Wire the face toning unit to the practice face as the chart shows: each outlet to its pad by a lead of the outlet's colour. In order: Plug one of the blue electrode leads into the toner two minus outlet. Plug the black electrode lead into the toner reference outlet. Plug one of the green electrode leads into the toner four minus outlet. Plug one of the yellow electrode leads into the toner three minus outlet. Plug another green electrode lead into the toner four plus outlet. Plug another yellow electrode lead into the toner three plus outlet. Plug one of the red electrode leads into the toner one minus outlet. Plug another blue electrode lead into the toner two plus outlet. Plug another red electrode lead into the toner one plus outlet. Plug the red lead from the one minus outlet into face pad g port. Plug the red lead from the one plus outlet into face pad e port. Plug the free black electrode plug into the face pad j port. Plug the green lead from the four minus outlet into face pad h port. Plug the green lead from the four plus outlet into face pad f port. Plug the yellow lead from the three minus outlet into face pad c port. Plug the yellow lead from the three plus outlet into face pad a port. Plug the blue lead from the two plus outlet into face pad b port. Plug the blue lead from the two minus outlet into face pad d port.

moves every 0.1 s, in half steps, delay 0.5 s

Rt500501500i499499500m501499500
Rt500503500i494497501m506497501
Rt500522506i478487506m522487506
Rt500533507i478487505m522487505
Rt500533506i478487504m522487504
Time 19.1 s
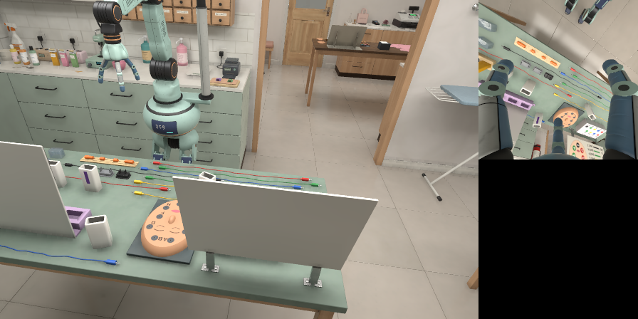C533 R388600539501600500599499489142t500418647i571541647m429541647e403525624

Rt500537499i478487501m522487501
Rt500539492i478487499m522487499
Rt500539486i478488497m522488497
Rt500536480i480489495m520489495
Rt500532475i486492495m514492495
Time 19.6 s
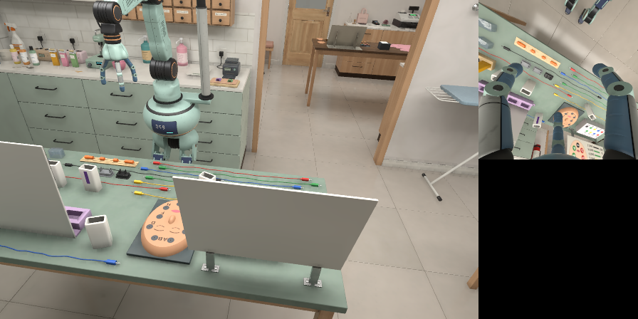C533 R388600539501600500599499489110t500437652i555531651m445531651e403525624

Rt500526474
Rt500520476
Rt500513483
Rt500506486
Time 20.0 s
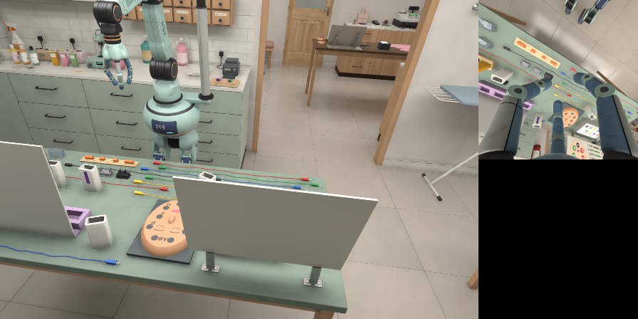C533 R388600539501600500599499489038t500485647i529516651m471516651e403525624

B501501500
Rt500500494 B503504500
Rt500500496 B507507500
B510511500
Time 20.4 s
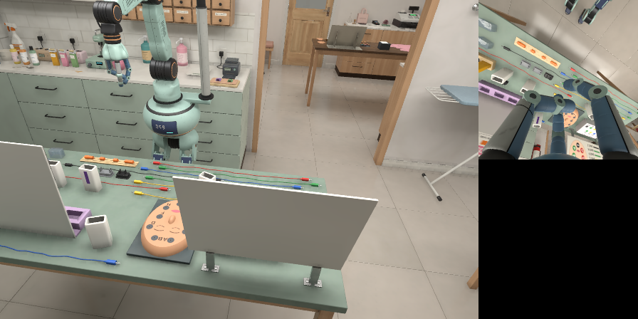C533 R388600539501600500599499489022t500522616i516509647m484509647e403525624

Rt500500498 B513515500
B516519500
B519522500
Rt500500501 B522524499
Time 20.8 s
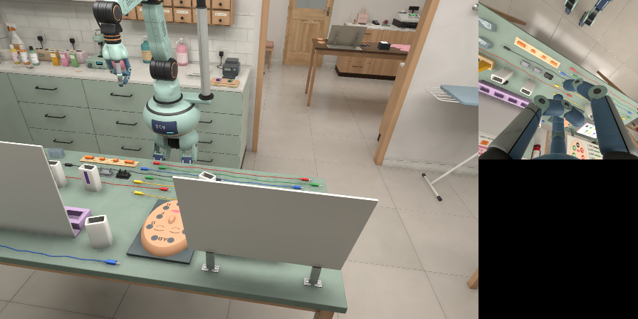C533 R388600539501600500599499489026t500528602i515509647m485509647e404525623

B525527499
Rt500500502 B527530500
B529533500
Rt500500502 B530534500
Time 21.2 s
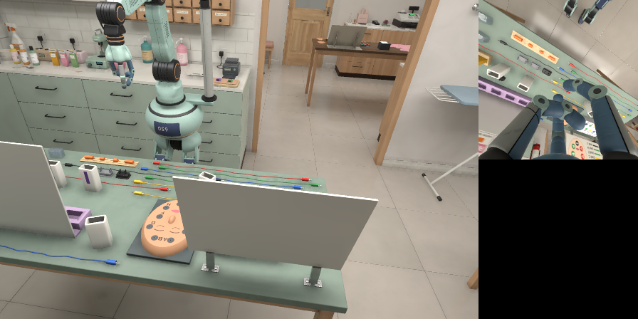C533 R394600533501600500599499489026t500528599i515509647m485509647e409525617

B531535499
B532536499
B534538500
B535539500
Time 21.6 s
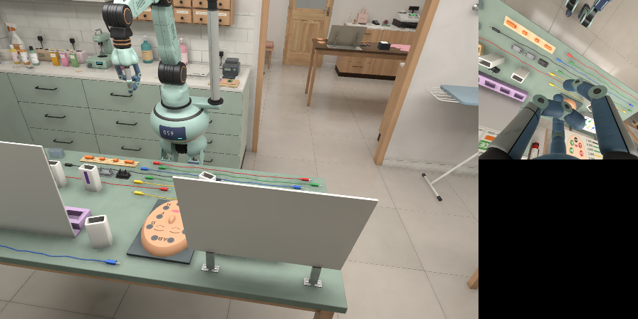C533 R404600521501600500599499489026t500528600i515509647m485509647e420525606

B535539500
B534539499
B533537499
B533537500
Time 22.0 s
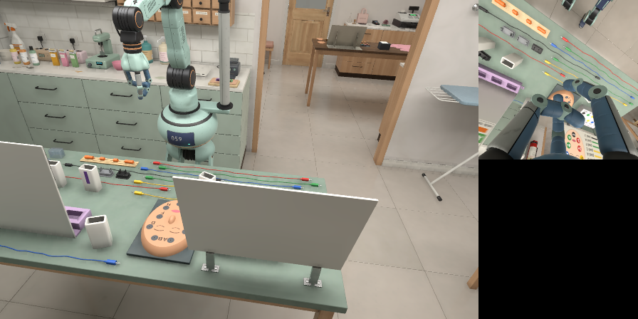C533 R417600506501600500599499488026t500528602i515509647m485509647e433525590

B532536500
B530534500
B528532499
B526530499
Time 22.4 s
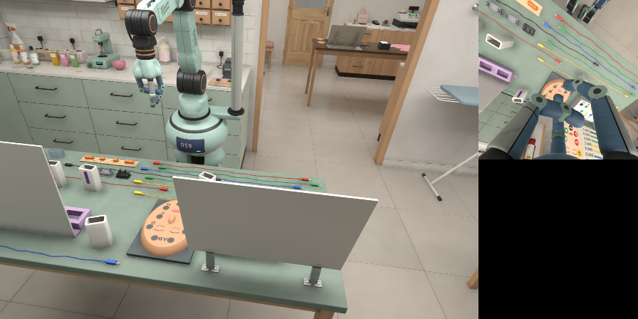C533 R433600488501600500599499488026t500528602i515509647m485509647e448525573

B524527500
B522524500
B520521500
B517518500
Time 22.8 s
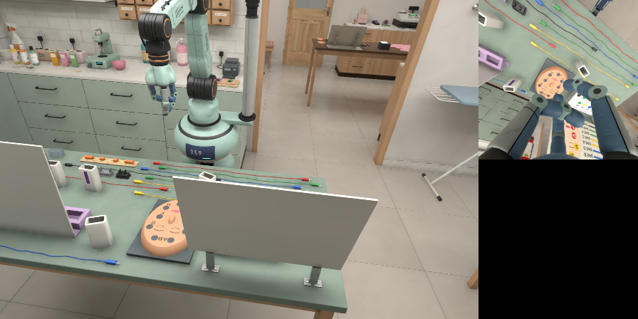C533 R447600472500600500599500488026t500528602i515509647m485509647e462525558

B513515500
B509511500
B506508500
B503504500
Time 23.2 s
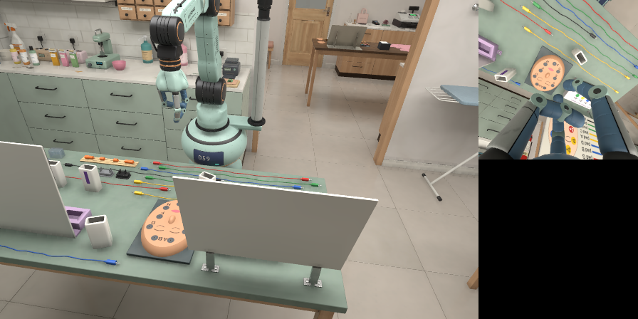C533 R457600461500600500599500488026t500528602i515509647m485509647e473525546

hold
hold
hold
hold
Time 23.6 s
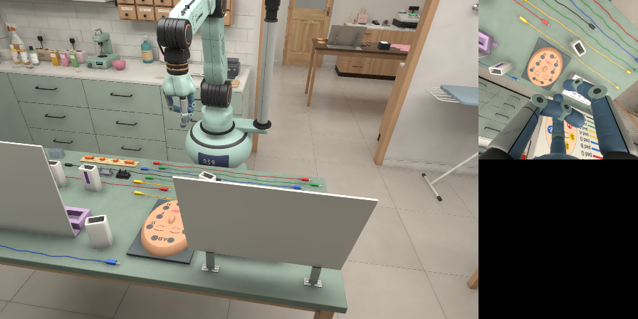C533 R463600454500600500599500488026t500528602i515509647m485509647e479525539

R498502498
R488514487
R477530473500500502500
R462550456500498508500
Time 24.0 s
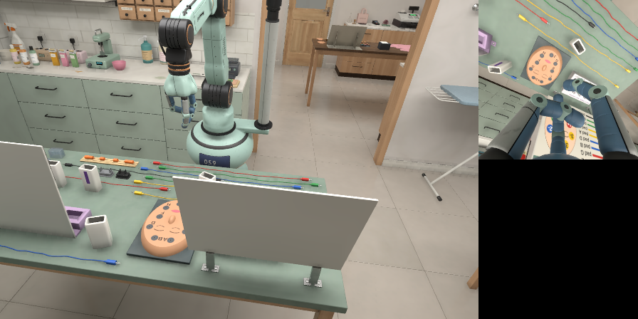C533 R464600453501600500599499488026t500528602i515509647m485509647e480525538

R451564441501496515500
R443576431500494520500
R438584426500494522500
R438586424499494524500
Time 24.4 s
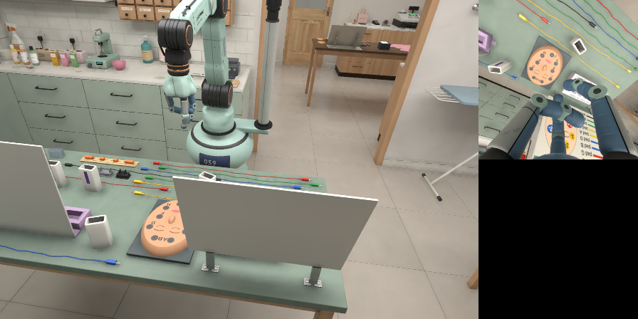C533 R463601452501600500599499488026t500528602i515509647m485509647e480525537

R438586424499494524500
R436586424499494524500
R436588424499494526500
R438590426497494526500
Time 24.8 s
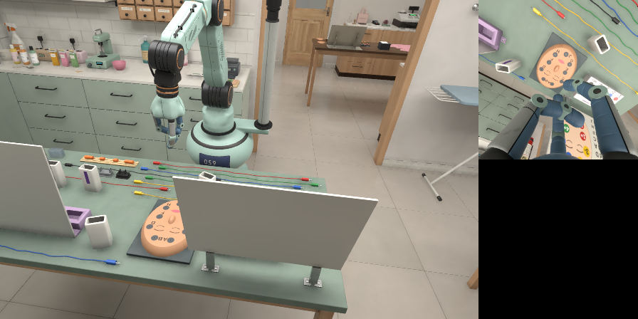C533 R452614440491600501599509491026t500528602i515509647m485509647e476530522

R440590426497494524500
R439592428499494524500
R441596429499492526500
R446598434499492524500
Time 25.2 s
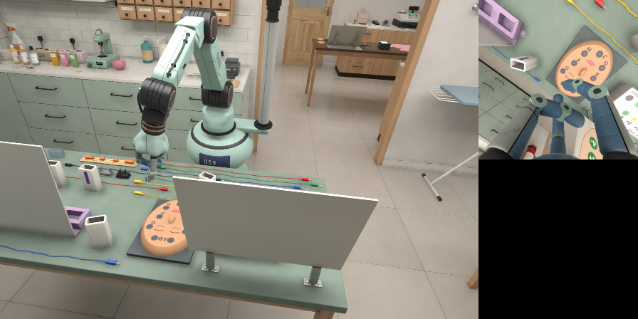C533 R438633424475597501597525495026t500528602i515509647m485509647e472542503

R454598444498494522500
R467582461496496518500
R480564476497496514500
R493542486
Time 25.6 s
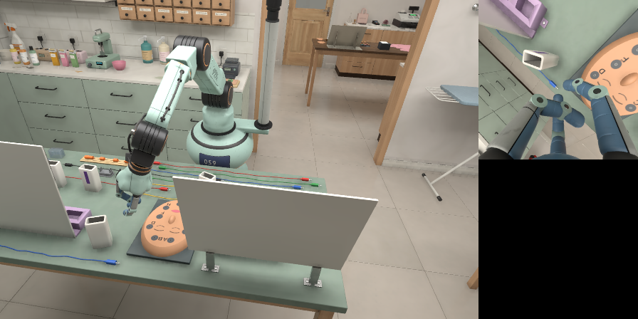C533 R426650411461592501592539498026t500528602i515509647m485509647e467560486

R497526493
R498516498
R500512500
hold
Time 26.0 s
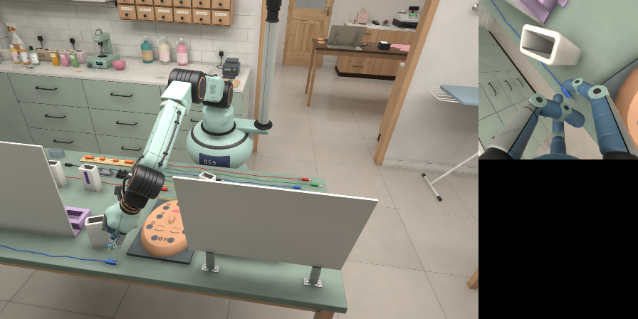C533 R414672397446584499584554503026t500528602i515509647m485509647e465581474

hold
hold
R493508486501504504500
R486516477500510508500
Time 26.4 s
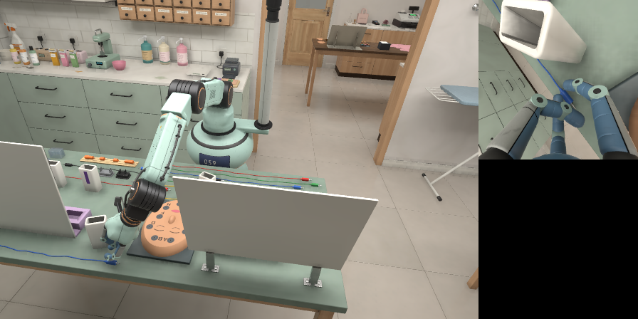C533 R412679395443582498582557503026t500528602i515509647m485509647e464587472

R490524480500510508500
R496520489499506506500
R499516496499502504500
R500512500
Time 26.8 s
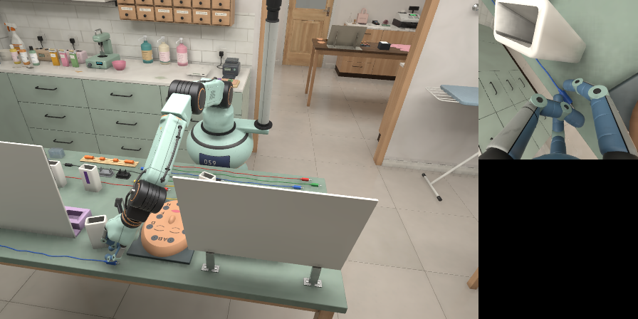C533 R412680395443582498582557503026t500528602i515509647m485509647e465587472

R500508500
hold
Ri499502501m500502501
Ri499503501m500503501
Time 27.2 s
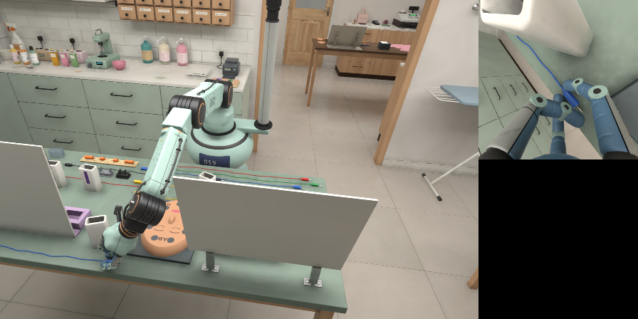C533 R410684392439579501579561498026t500528602i515509647m485509647e465599469

Ri490497500m510497500
Ri480491488m519491488
Ri483492489m517491489
Ri489497492m511497492
Ri490497493m510498494
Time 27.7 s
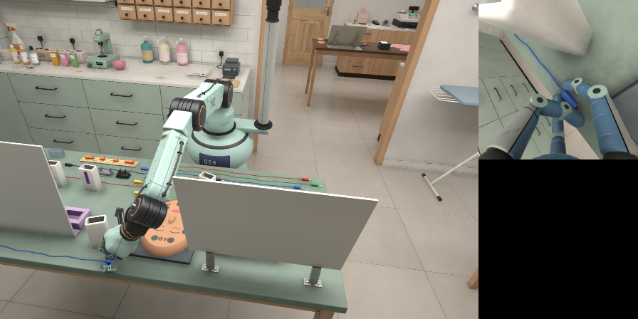C533 R410685392438579501579562498025t500528602i515507646m485508646e465601469

hold
Rm510498494
hold
hold
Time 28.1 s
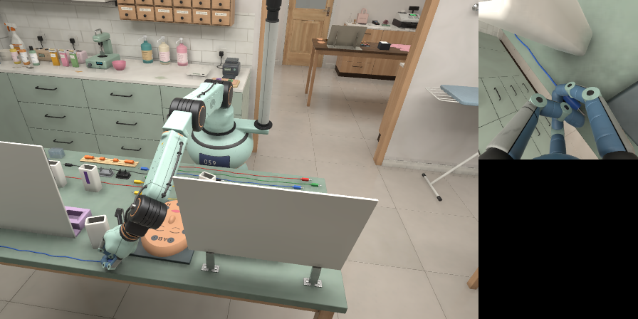C533 R410685392438579501579562498008t500528602i504500641m496500640e465601469

Rt500500499
Rt500500498
hold
hold
Rt500500501i501505503m499505504
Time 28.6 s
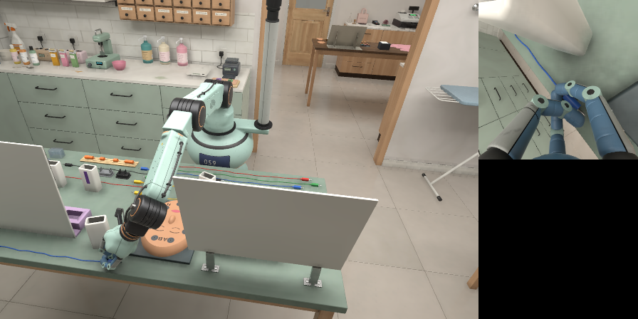C533 R410685392438579501579562498010t500528601i506500641m495499641e465601469

Ri507508505m492508506
Rt500500502i508508505m491508505
Ri509506503m488509504
Rm493505502
Ri507504502m493505502
Rt500500498i507504502m494506502
Ri507505503m494506503
Ri505505503m495506503
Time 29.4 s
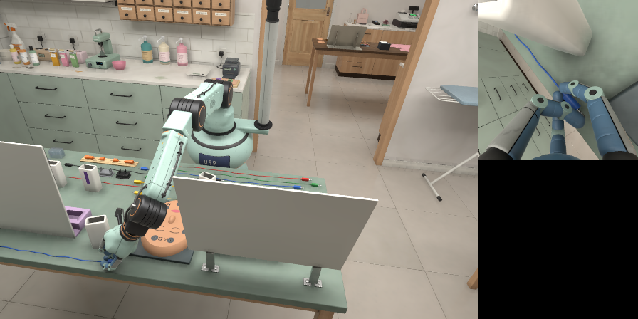C533 R410685392438579501579562498018t500528602i510506645m489506645e465601469

Ri503505503m496506503
Rt500500501i501505503m498506504
hold
R500504500498504500500
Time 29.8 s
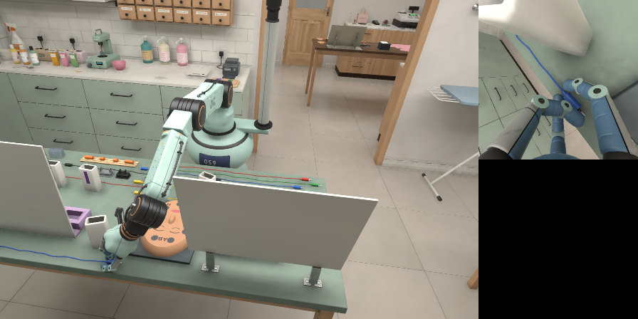C533 R410685392438579501579562498026t500528602i516508646m484508646e465601469

R502490500489516496500t500500501i497500498m501499498
R506474499479530494500i496499496m502498496
R506470499476534495500m502497496
R504480499478530496500i500499499m500499499
